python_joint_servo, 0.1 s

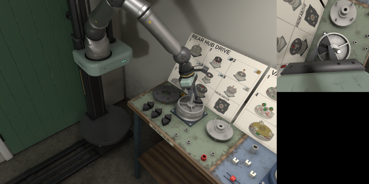R joints 8 44 31 99 -42 23 21, 644 176 883, 37 18 -91, 44 -90 0, 34. Torso joints 511. Base. Camera 1063 -514 1559, -59 48 -65, 62 78 1
arm.servo_j([0.141, 0.764, 0.547, 1.722, -0.733, 0.401, 0.375])
arm.gripper.move(0.034)
torso.move(0.511)
base.move(0.000, 0.000, 0.000)

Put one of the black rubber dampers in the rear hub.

arm.servo_j([0.162, 0.743, 0.578, 1.718, -0.710, 0.433, 0.352])
